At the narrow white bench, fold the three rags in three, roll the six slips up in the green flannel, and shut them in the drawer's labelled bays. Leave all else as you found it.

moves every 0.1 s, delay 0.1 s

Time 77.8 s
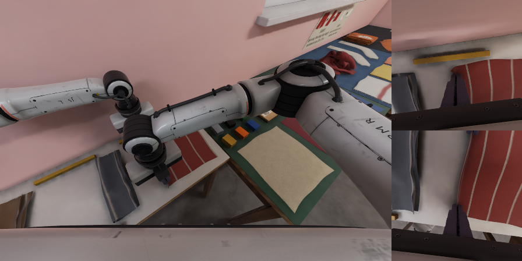C552 R475616286498600499582502557003e549536303 L449616326499600499582502557003e389540284 E500552

R509482506495500507500 L510482506495500507500
R511485508495500507500 L512486508495500508500
R514489509495500506500 L514489509495500508500
R516492510495500506500 L516492511495500507500
R517495511495500507500e534504496 L517495511496500507500
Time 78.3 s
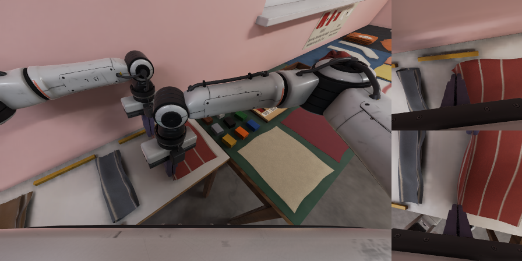C552 R481607290484598489581520556003e569537303 L456607331484598488580520556003e407536297 E500552

R518500511495500507500 L517499511496500507500
R518503511495500507500 L517503512496500507500
R516507511495500507500 L516508511496500507500
R515511510496500506500 L515510510496501507500
R513513508496500506500 L513513509496501507500
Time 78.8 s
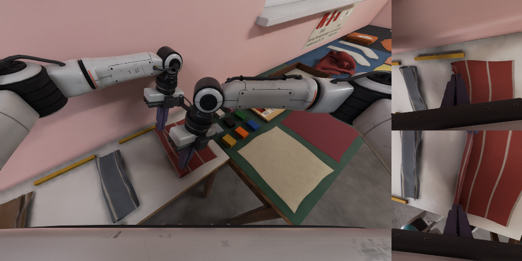C552 R490608296471593480577536553003e586543299 L465608337471593479577536553003e430537303 E500552

R510513507496500506500 L511514507496500506500
R506509504497500504500 L506509504498500504500
hold
hold
hold
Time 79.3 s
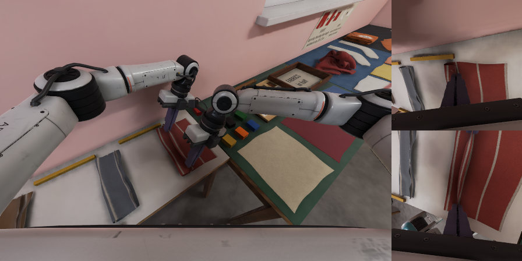C552 R494613299464590475574544551003e591547296 L469613339463590475574544551003e440540304 E500552

hold
R500500500500500500535 L500500500500500500535
hold
hold
hold
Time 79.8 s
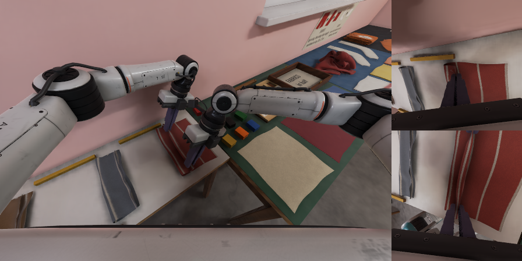C552 R494613299464590475574543551022e591547297 L469613339464590475574544551003e440540304 E500552

hold
hold
hold
hold
hold
R501502501503500495503 L501503501503500495500
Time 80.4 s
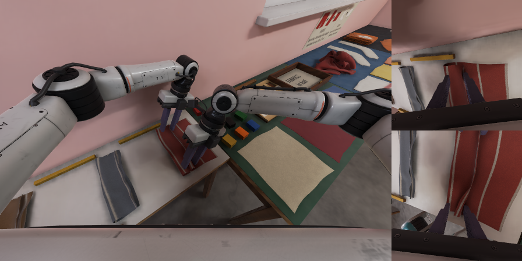C552 R494613299464590475574543551038e591547297 L469613339464590475574544551038e440540304 E500552

R502504502507500490500 L502505502507500489503
R502505502509500488500 L501504502508500487500
R503505502509500488500 L502504502508500488500
R503504502508500488500 L504505502508499488500
R502504502508500488500 L503504501508499487500
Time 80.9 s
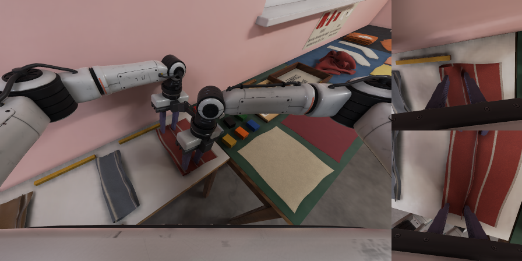C552 R495615300484598489581519556041e580541301 L470615340484598489581519556041e422540301 E500552

R502504502509500488500e472484507 L502503501508500487500
R504503502508500488500e475486505 L503504502508500489500e472503490
R507502504504500493500 L507503505505500493500
R511501507 L511500507
R514501508500500500500 L514500508
